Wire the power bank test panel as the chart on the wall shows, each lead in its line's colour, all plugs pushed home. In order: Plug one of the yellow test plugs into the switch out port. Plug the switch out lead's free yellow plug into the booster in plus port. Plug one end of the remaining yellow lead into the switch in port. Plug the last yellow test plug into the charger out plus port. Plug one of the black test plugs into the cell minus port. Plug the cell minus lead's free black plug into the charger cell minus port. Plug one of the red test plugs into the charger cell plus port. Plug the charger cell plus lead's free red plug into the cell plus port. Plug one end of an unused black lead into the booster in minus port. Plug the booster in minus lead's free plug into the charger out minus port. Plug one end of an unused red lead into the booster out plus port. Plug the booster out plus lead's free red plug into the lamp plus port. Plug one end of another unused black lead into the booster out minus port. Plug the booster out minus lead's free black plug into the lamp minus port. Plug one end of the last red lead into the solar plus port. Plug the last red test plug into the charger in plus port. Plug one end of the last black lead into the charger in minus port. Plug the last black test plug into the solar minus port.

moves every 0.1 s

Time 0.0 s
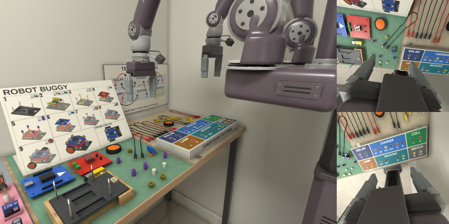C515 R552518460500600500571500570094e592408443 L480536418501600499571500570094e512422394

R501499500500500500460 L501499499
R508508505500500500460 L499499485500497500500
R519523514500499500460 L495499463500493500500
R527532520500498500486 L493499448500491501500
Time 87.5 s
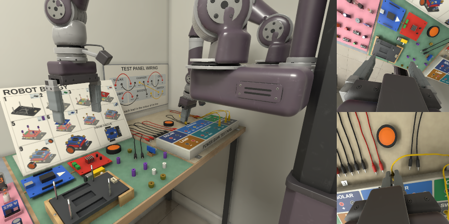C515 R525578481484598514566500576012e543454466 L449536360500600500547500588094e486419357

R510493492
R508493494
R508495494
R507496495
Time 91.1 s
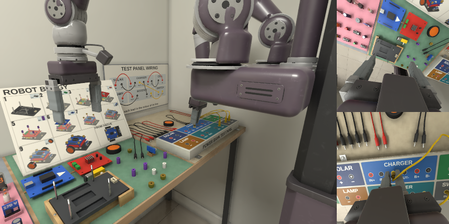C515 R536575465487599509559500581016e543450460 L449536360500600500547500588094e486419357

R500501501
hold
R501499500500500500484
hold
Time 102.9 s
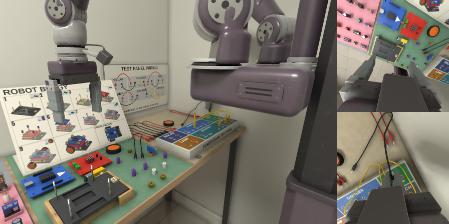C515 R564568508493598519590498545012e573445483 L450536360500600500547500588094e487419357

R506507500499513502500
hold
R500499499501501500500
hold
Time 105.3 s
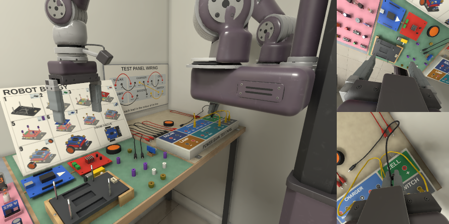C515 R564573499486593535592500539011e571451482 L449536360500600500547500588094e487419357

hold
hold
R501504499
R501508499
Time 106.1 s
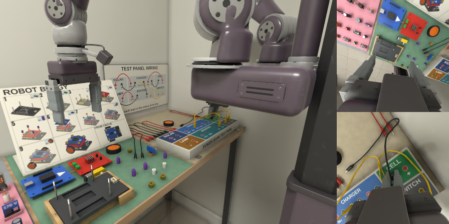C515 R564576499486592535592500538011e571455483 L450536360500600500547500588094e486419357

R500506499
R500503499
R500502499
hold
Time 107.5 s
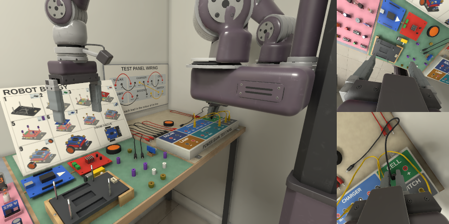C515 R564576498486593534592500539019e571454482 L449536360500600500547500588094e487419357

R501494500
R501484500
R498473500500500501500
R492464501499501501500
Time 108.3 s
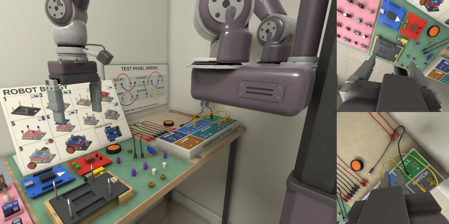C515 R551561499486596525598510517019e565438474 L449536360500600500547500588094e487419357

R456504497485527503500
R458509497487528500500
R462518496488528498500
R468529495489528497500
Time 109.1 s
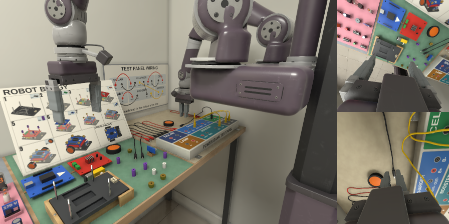C515 R525577497500600500583500444019e547458474 L449536361500600500547500588094e486419357

hold
hold
hold
hold
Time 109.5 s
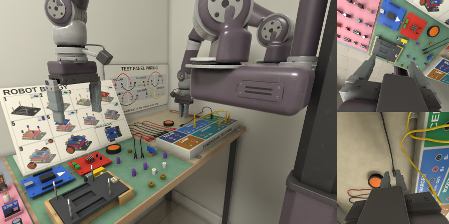C515 R525578497500600500582500442019e547459474 L449536360500600500547500588094e486419357

R499514496
R498527492500501500500
R499526493
R500517498
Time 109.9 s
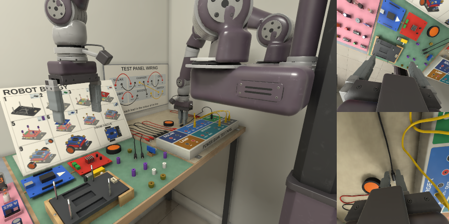C515 R524587495500600500581500442019e544466474 L449536360500600500547500588094e486419357

R500509500500500501500
R501504499500500501497
hold
hold
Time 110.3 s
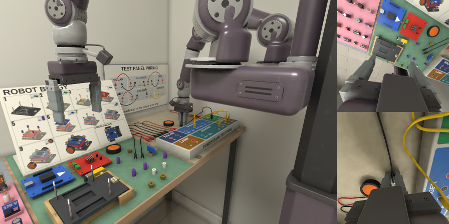C515 R524589495500600500581500442016e544469475 L449536360500600500547500588094e486419357

R501499500500500500497
hold
R501499500500500500497
hold
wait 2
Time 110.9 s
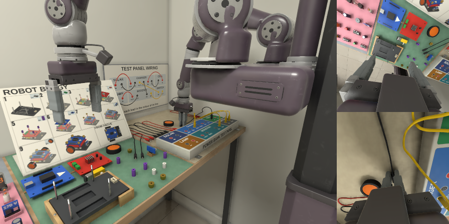C515 R524589495500600500581500442011e544469475 L449536360500600500547500588094e486419357

R501493500500498500500
R501486500501493501496
R500483500502482502509
R500484499503471502500
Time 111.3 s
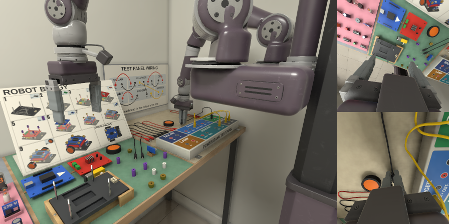C515 R524585495498600501588502453011e545464474 L449536360500600500547500588094e486419357

R499485496504465502500
R498488493505465502500
R497492489506465502500
R496496486506464502500
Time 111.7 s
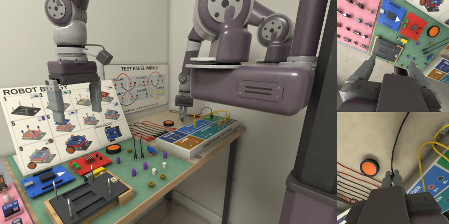C515 R523580492493600507600507503012e545458471 L449536360500600500547500588094e486419357

R497499485506465501500
R498501486506465501500
R501503487506465500500e494499497 Le501500500
R504504487507467500500e496501497
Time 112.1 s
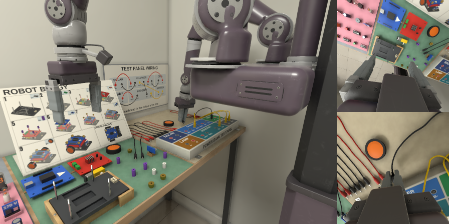C515 R522580487488599511585505553012e543457468 L449536360500600500547500588094e486419357

R505504491506474500500e498502497
R505502495504482500500e500502499
R505498496502490500500e502500500
R507496495e502496498
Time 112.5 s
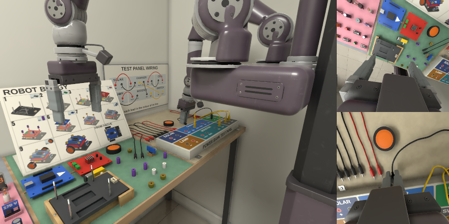C515 R524581484484598513566501575012e543457467 L449536360500600500547500588094e486419357

R507493495e502494498
R507491495500500500500e501491499 Le499499500
R509491493500500500509
R509492493
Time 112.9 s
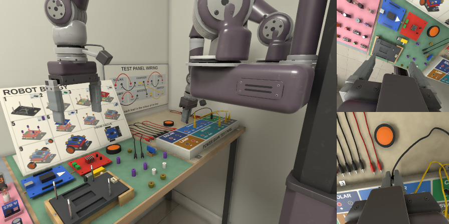C515 R526578482484598514566500576012e544454467 L449536360500600500547500588094e486419357

R508493494
R507494494
R506495495
R505494496499500499500
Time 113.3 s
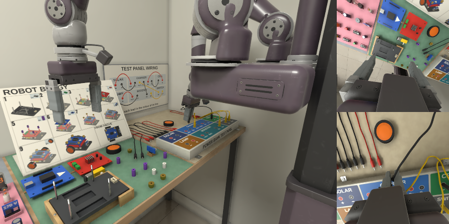C515 R529576479484598514566500575012e545451466 L449536360500600500547500588094e486419357

R503487498
R502477500
R507468497500503500500
R514464495499506501500
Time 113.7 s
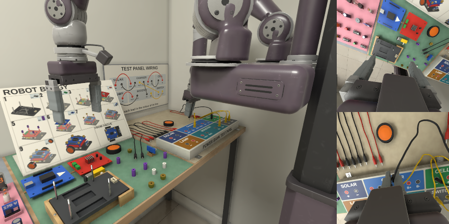C515 R530567478484598514567500574012e547443463 L449536360500600500547500588094e486419357

R526471500500507500500
R536482509500507499500
R542493516501507499500
R542502518501508499500
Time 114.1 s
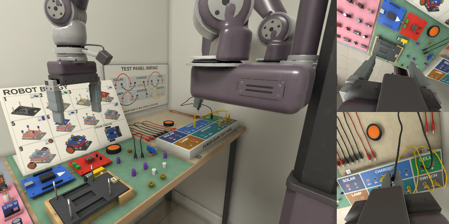C515 R543558481486598515574500567012e558434466 L449536360500600500547500588094e486419357

R533517515501508499500
R522528510500508499500
R512529504500507500500
R504521501500506501500
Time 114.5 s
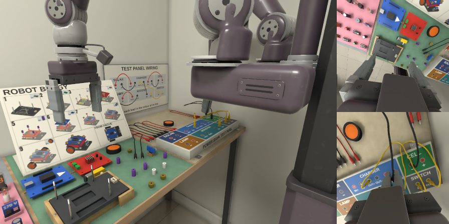C515 R553568486488598516581500559012e562443474 L449536361500600500547500588094e486419357

R501511499500504501500
hold
hold
hold
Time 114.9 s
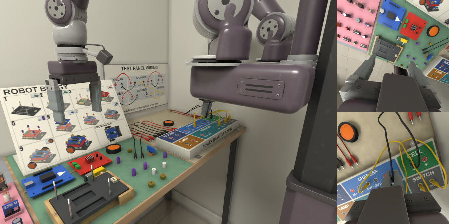C515 R553571486488598517583501556012e561446475 L449536360500600500547500588094e486419357

hold
hold
hold
hold
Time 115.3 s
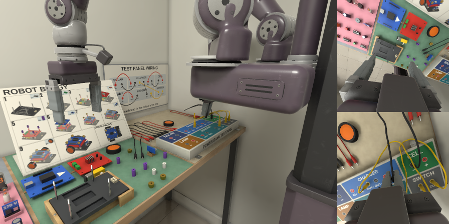C515 R553571486488598517583501556012e561446475 L449536360500600500547500588094e486419357

hold
hold
hold
hold
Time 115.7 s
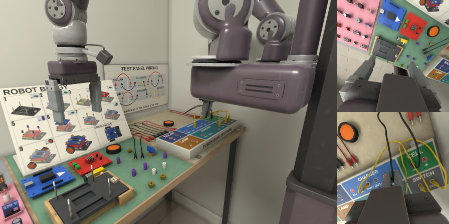C515 R553571486488598517583501556012e561446475 L449536360500600500547500588094e486419357

hold
hold
R501502500502501501490 Le505503500
R501505501504501502500
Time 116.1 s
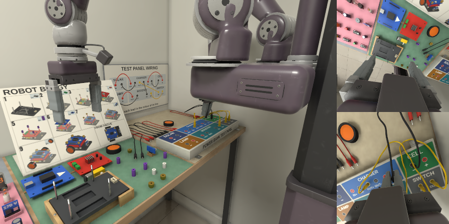C515 R553571486487598518583501556011e561446475 L449536360500600500547500588094e486419357

R501505500
R501502500
R501504499
R501506500
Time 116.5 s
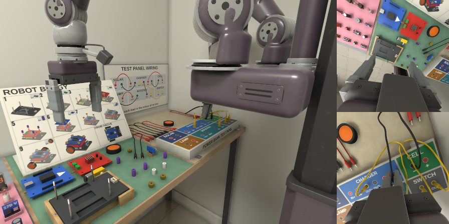C515 R553573486486597520583500555011e561449475 L449536360500600500547500588094e487420357

R501507500
R501509499
R501512499
R501513499
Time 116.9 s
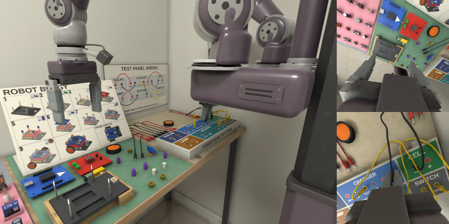C515 R553576486486597521583500555011e560452476 L449536360500600500547500588094e487420357

R501511499500500500500
hold
R501506499
R501503499
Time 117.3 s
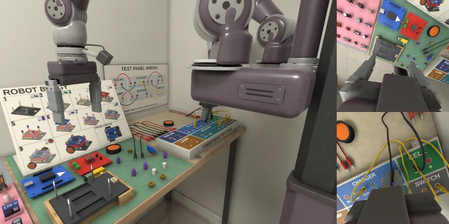C515 R553577486486597521583500555011e560453476 L449536360500600500547500588094e487420357

hold
R501502499
hold
hold
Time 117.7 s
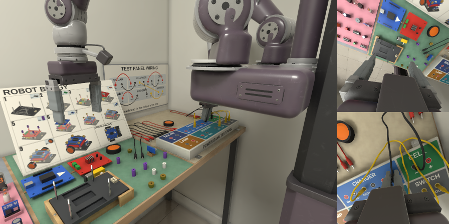C515 R553577486486597521583500555011e560453476 L449536360500600500547500588094e487420357

hold
R501500499
R501498499
hold
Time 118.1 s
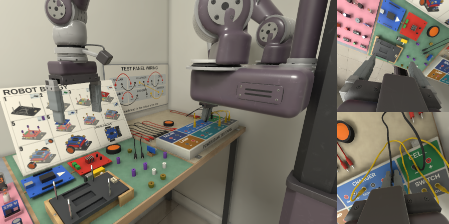C515 R553577486486597521583500555011e560452476 L449536361500600500547500588094e487420357

hold
hold
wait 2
R501498499500500500510
R501498499500500500508
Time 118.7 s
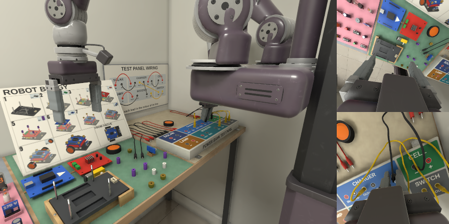C515 R553577486486597521583500555021e560452476 L449536360500600500547500588094e487420357

hold
hold
R501497500
R501488500
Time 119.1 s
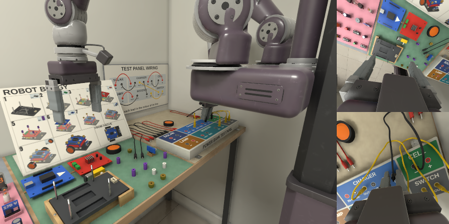C515 R553576486486597521583500555019e560452476 L449536360500600500547500588094e487420357

R500477501
R497467506
R495464514500499499500
R494475527498498498500
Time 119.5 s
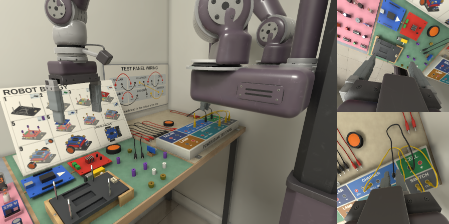C515 R552563490487597521583499556019e563440472 L449536360500600500547500588094e487420357

R493488539496497496500
R493497546496496495500
R493500547496496495500
R493501545496496496500
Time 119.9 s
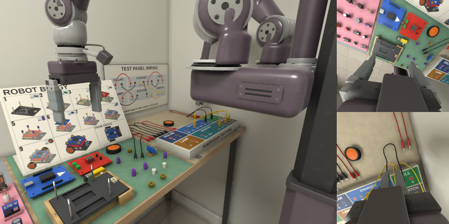C515 R548561509493599513579498561019e565440477 L449536361500600500547500588094e487420357

R494501544496496497500
R494506543496496497500
R494514541496496496500
R494525535496496497500
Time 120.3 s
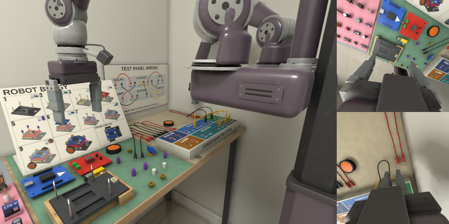C515 R545566527497600506575498566019e565451485 L449536360500600500547500588094e487420357

R495532528496496497500
R497531520496496498500
R498524514497497499500
R499513507
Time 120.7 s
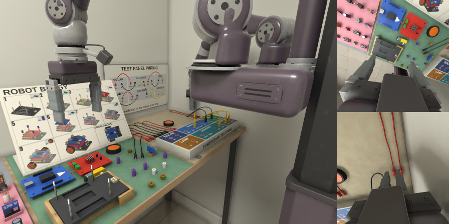C515 R543577535500600499572501569019e564470491 L449536361500600500547500588094e487420357

hold
R500499499501500500500
hold
hold
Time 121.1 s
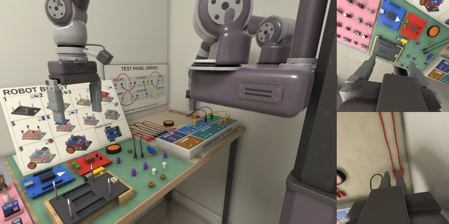C515 R543578536500600500572500569019e564472491 L449536360500600500547500588094e487420357

hold
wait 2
R501499498
hold
hold
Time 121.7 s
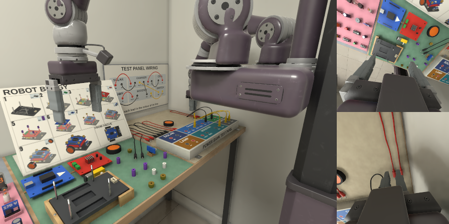C515 R543578535500600500572500569019e564471491 L449536360500600500547500588094e487420357

R501501499
R505513494500501500500
R509525490
R507525492500501500500
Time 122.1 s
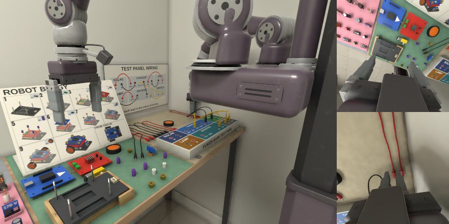C515 R545583533500600500573500569019e564475491 L449536360500600500547500588094e487420357

R503517496
R501509499
hold
R501501499
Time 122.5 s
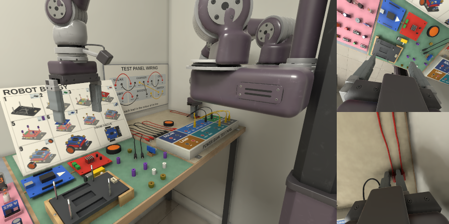C515 R545588533500600500573500568019e564479491 L449536361500600500547500588094e487420357

R501500499500500500497
R501499499500500500496
hold
R500499499500500500497
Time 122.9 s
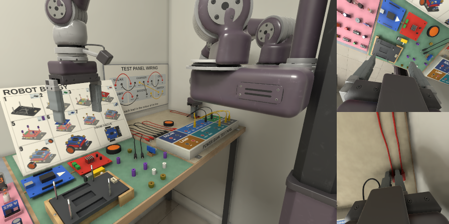C515 R546589533500600500573500568015e564479491 L449536360500600500547500588094e487420357

hold
R500499499500500500497
hold
R501499500
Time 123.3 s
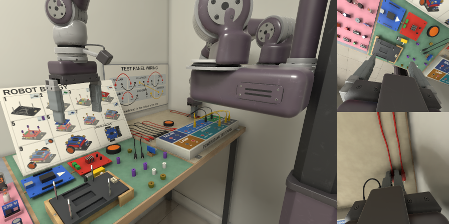C515 R545589532500600500573500568011e564479491 L449536360500600500547500588094e487420357

R501496500
R501478500
R500458499501500500500
R499447499502499501500
